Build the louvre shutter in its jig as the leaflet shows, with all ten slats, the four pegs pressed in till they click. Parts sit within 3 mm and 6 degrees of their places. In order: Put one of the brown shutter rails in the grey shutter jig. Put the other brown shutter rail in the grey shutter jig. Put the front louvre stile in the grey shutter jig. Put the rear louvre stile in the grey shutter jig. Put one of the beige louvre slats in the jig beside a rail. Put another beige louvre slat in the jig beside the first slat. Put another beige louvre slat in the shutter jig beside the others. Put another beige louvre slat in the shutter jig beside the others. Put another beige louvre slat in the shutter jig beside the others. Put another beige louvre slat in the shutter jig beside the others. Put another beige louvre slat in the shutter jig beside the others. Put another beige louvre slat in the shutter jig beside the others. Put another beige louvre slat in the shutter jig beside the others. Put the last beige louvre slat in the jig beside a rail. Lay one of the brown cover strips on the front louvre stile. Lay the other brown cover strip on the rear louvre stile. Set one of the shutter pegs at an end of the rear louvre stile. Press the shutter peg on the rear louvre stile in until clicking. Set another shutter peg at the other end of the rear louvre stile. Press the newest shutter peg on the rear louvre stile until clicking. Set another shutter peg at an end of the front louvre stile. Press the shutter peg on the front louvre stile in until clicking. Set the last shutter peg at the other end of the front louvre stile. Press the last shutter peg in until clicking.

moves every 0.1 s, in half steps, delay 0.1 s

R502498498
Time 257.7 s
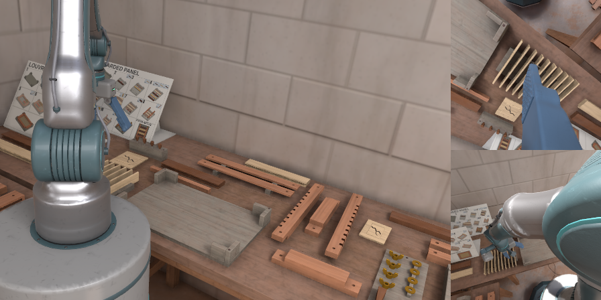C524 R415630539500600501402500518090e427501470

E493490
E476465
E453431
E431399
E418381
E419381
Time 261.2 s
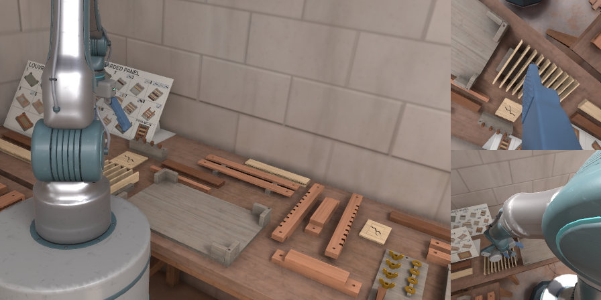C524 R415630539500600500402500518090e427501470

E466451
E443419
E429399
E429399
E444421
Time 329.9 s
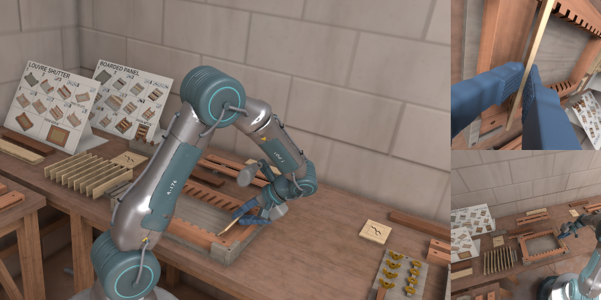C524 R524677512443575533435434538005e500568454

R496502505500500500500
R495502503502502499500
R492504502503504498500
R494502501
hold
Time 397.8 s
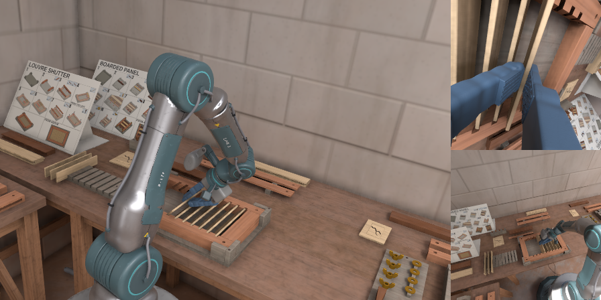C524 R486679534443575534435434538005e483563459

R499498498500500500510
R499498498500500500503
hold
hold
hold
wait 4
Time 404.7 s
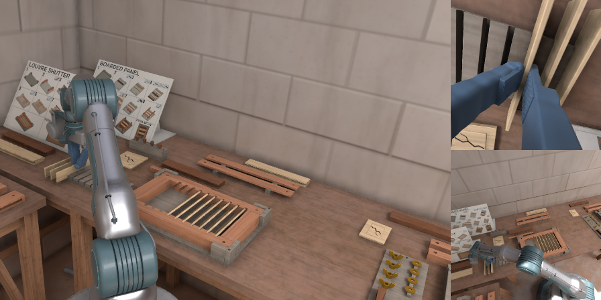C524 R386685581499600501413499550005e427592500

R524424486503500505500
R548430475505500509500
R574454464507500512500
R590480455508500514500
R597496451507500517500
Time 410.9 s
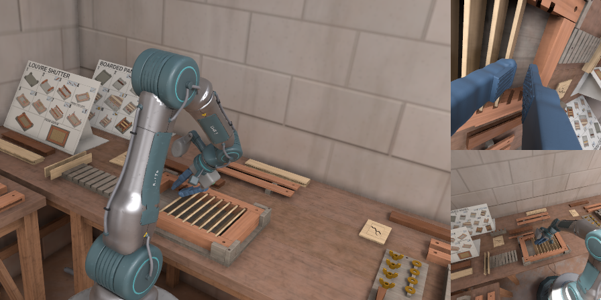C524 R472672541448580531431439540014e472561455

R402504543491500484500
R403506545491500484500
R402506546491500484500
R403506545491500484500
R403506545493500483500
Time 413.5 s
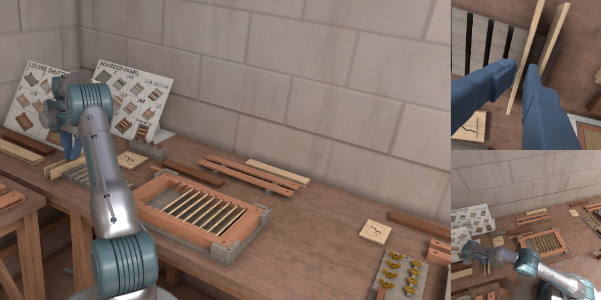C524 R379678585500600502413499550014e423596501

hold
hold
hold
R501502497
R502510499498500501500
R502522499
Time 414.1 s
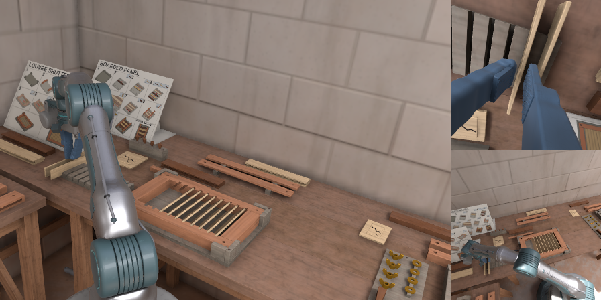C524 R379679585500600502413499550014e423596502

R503530498
R504528495
R506520494
R504510495
hold
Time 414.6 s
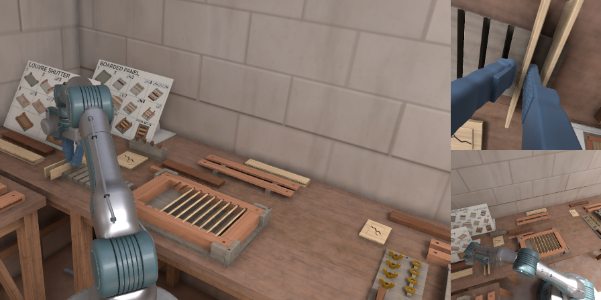C524 R380686585499600501413499550014e423597503

hold
R501496497500500500486
hold
hold
hold
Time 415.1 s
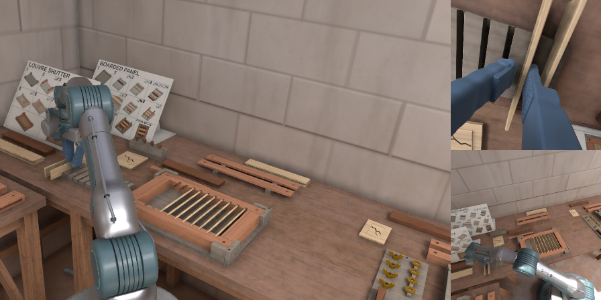C524 R379686585499600501413499550010e423598503

hold
hold
hold
hold
R503470498
R507444496
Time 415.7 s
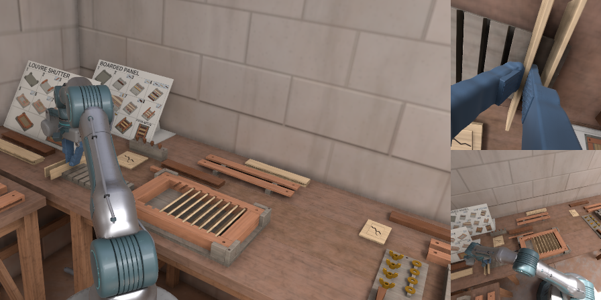C524 R380685585499600501413499550005e423597503

R524424486505500504500
R547430473505500509500
R572452461507500512500
R590480455508500514500
R596496454509500516500
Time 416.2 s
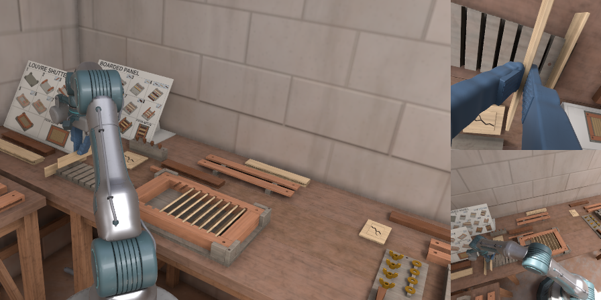C524 R393672578491599506414489550005e435580491

R598496453509500516500
R597496451507500517500
R597496448507500517500
R598496450509500516500
R596496451509500516500
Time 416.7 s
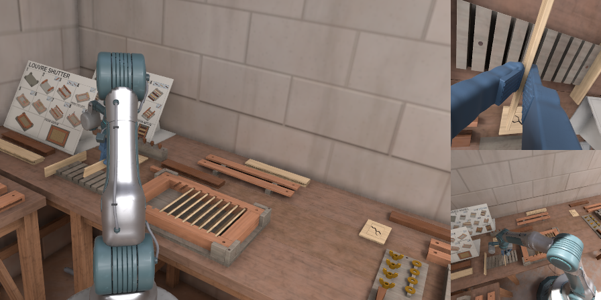C524 R418672566476596515417472548005e452567474

R596496451509500516500
R597496453509500516500
R596496451509500516500
R596496451509500516500
R596496451509500516500
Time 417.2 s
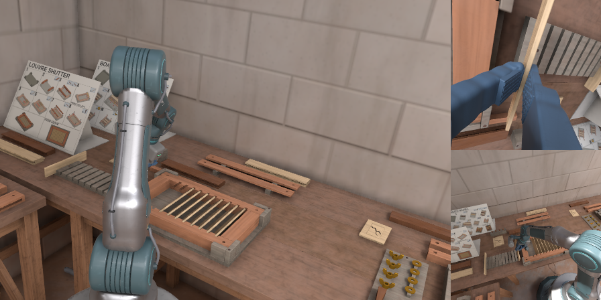C524 R441671555463590523422457545005e461562462

R597496453509500516500
R597496452509500516500
R594496452509500516500
R593496452508500514500
R586500456508498514500
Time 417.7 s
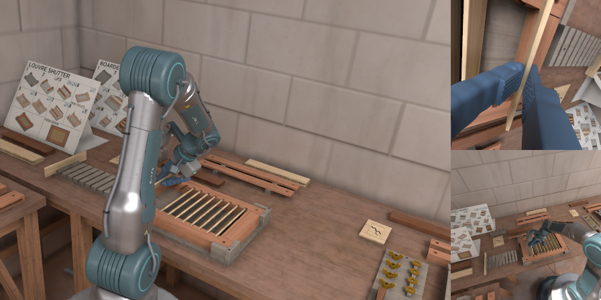C524 R469671542450580532431440541005e471560454

R561512469503498510500
R534522482501500506500
R512518493
hold
hold
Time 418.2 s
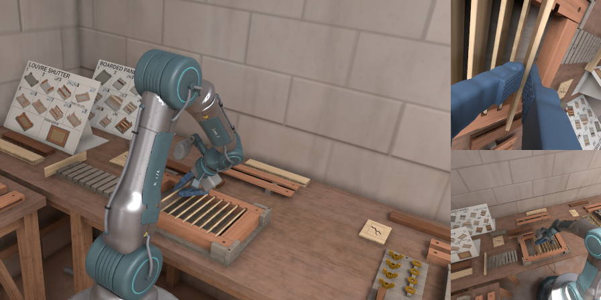C524 R478674538445577533434436539005e477562456

hold
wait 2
R496498498
R496500498
hold
hold
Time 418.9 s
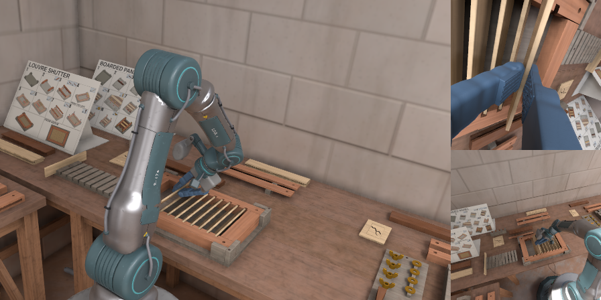C524 R478674538445577533434436539005e476562456

hold
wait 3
R490506503500498504500
R483514510502496508500
R484518512501496506500
R488512507499498503500
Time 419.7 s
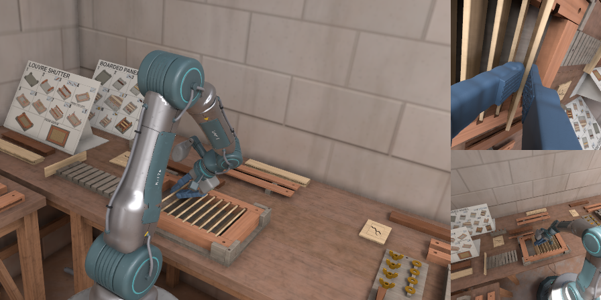C524 R475677539442575532436433537005e478563460

R495504503
R497500504
R497504504503502498500
R493506504
R495504503503502498500
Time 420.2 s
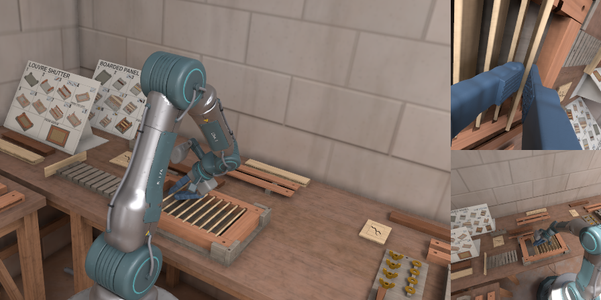C524 R474679540442574533436433537005e479563462

hold
hold
hold
R500498500500500500510
R500498500500500500503
hold
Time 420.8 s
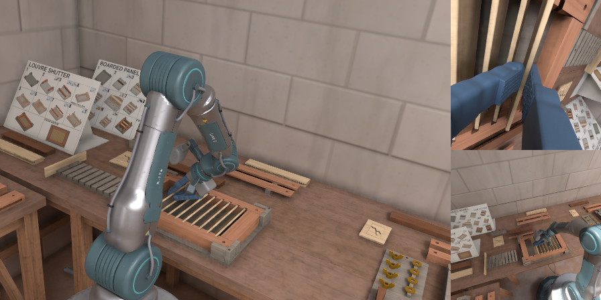C524 R474679541443574534435433537013e479563462

hold
hold
hold
hold
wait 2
R504472495
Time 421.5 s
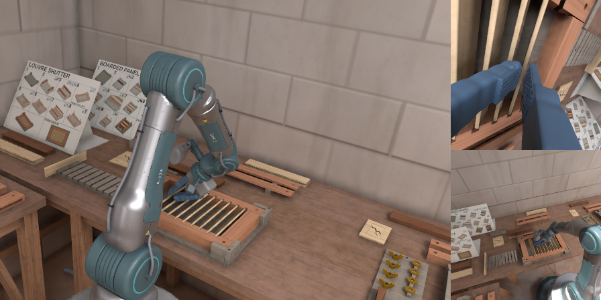C524 R474679541443574534435433537008e479563462

R502450496499500498506
R473452509498500492500
R434476529492500486500
R408494541490500483500
R403502544490500483500
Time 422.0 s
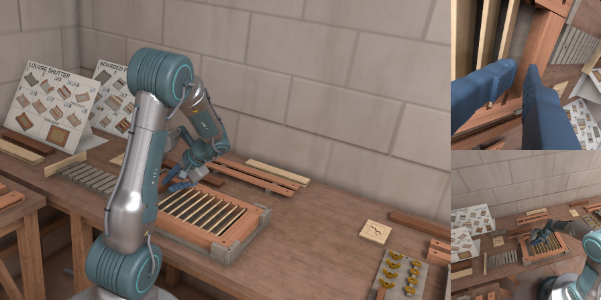C524 R466672544448579531431439540014e473561457

R403504544491500484500
R403506544491500484500
R403506544493500483500
R403506544493500483500
R404506546491500484500
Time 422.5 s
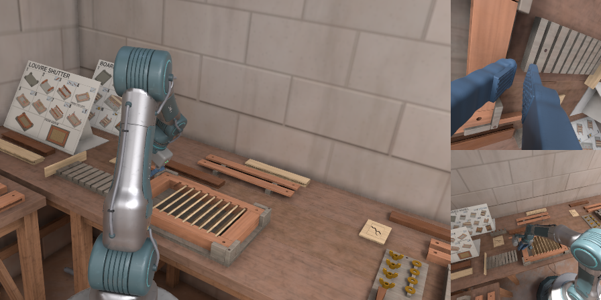C524 R441674556461589524423454544014e463562462

R406506545491500484500
R406506545494502485500
R405504543494502485500
R405504543491500484500
R405504544491500484500
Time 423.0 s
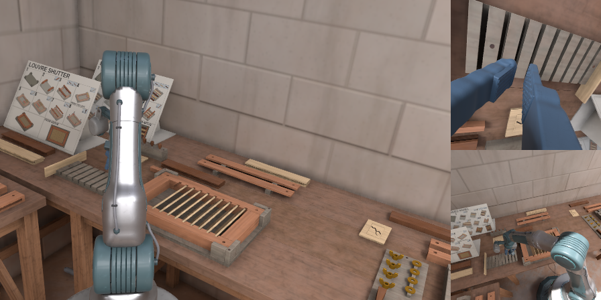C524 R413675569476596515417472548014e449569478

R406506545491500484500
R407504542492500486500
R408504544494500485500
R407504542494500485500
R408504541492500486500
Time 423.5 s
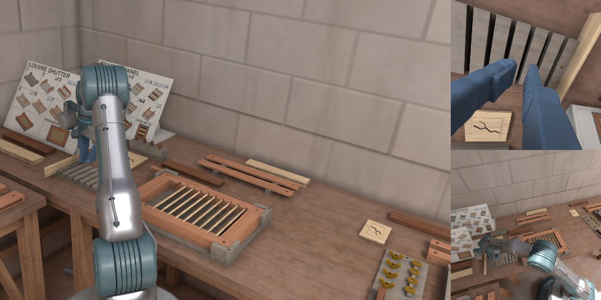C524 R388677581491599507414489550014e432585494

R416504539492500486500
R435502531494500490500
R454500520496500493500
R478498510
R492498502
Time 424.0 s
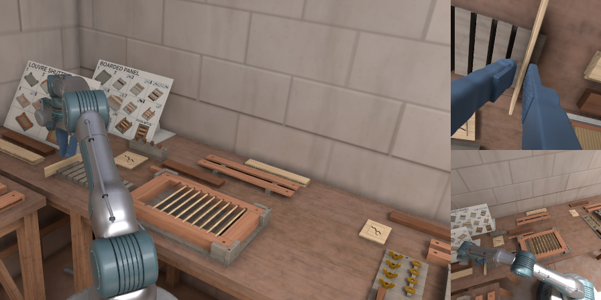C524 R373678589500600501413499550014e419603506

hold
hold
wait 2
R505496497
hold
hold
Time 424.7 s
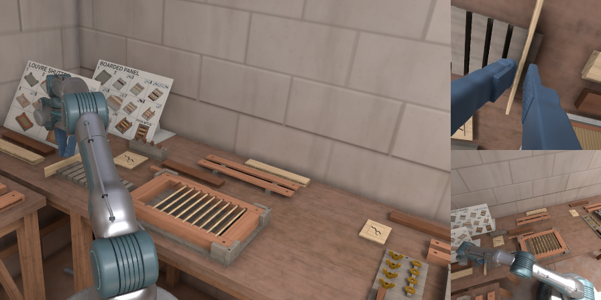C524 R373678589499600501413499550014e419603505

hold
R502504496
R502512496
R501522497
R501530497
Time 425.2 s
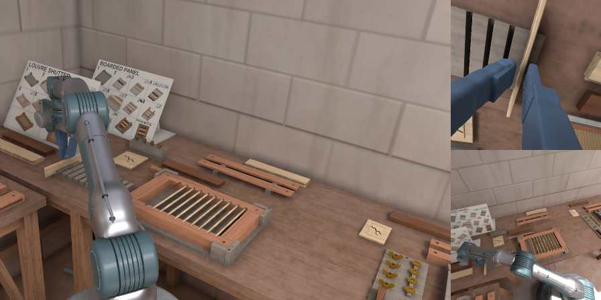C524 R373680588499600501413499550014e419603505

R504530495
R506520494
R505506497
R502500496
hold
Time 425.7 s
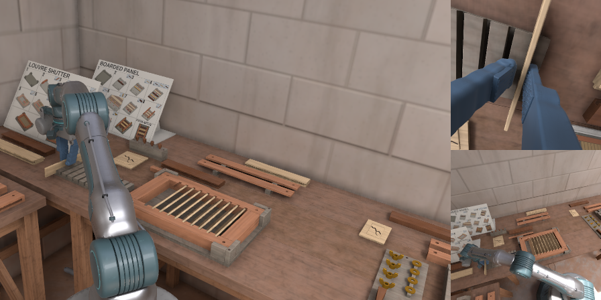C524 R373686588499600501413499550014e419603506

R501498497500500500486
hold
hold
hold
hold
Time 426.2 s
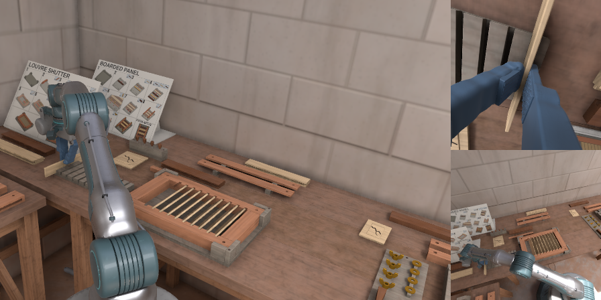C524 R373686588500600501413499550005e419604506

hold
R502468499
R507442496
R524424486502500503500
R547430473504500507500
R573452462507500512500
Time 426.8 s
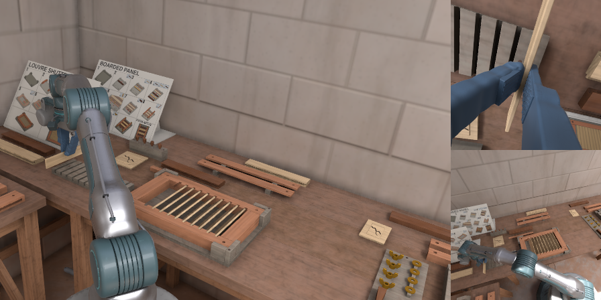C524 R378674586497600503413496550005e424595501

R590480455509500516500
R598496453510500517500
R596496451509500516500
R596496451509500516500
R596496451507500517500
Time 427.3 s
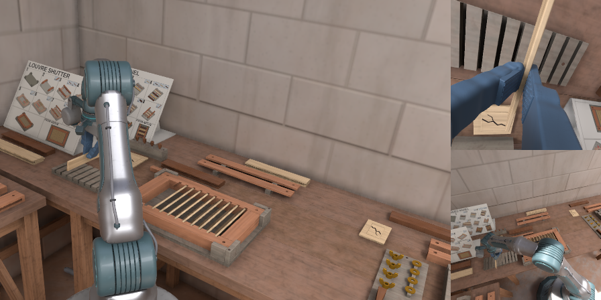C524 R402672574482598512415479549005e443574484

R598494450507500517500
R599494452509500516500
R596496451509500516500
R596496451509500516500
R596496451509500516500
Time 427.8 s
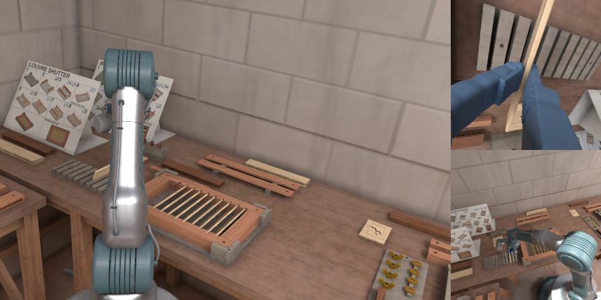C524 R427672562467592520420462546005e457564468

R597496453509500516500
R597496453509500516500
R597496452507500517500
R596496451507500517500
R597498452509500516500
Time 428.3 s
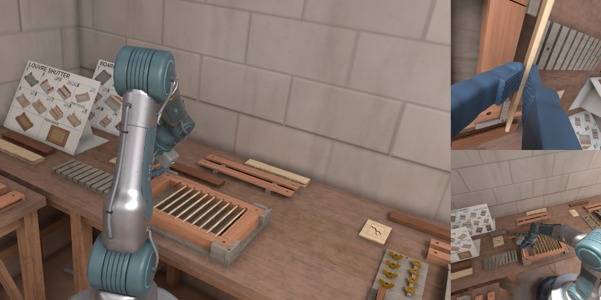C524 R450671551455585527427447543005e465561459

R593498452509500516500
R586500456508498514500
R560512469505498509500
R534524482
R512520493498500501500
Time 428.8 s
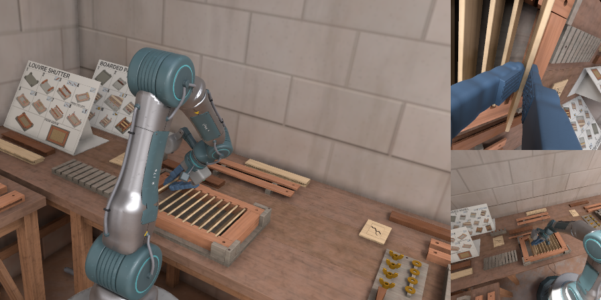C524 R471673542445577534434436539005e473561456

hold
R499498498500500500500
hold
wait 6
R496498498
hold
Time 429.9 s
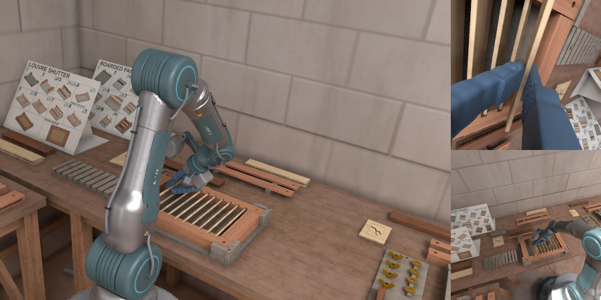C524 R472675541445577533434436539005e475562458

R497498499
hold
hold
R489508502502498503500
R482516506501496506500
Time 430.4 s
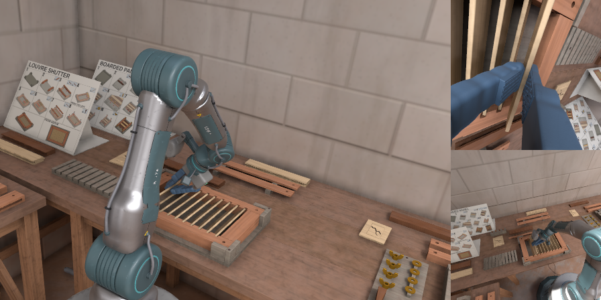C524 R471675541445577533434436539005e475562458

R483518507
R490512506499498503500
R493506504
R497502504500500500500
R496502505502502499500
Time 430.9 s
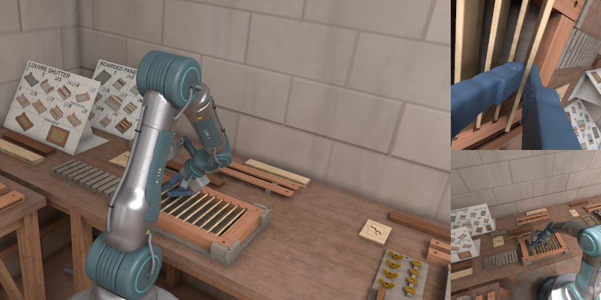C524 R468679543442575532435434537005e477564463

R495506503503504498500
R495504503503504498500
hold
hold
hold
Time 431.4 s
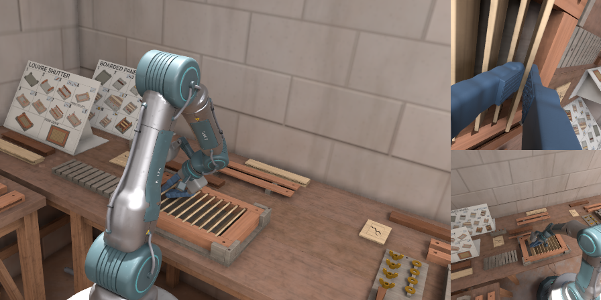C524 R467680544443575534435434538005e476563463

R500498500500500500510
R500498500500500500503
hold
hold
hold
hold
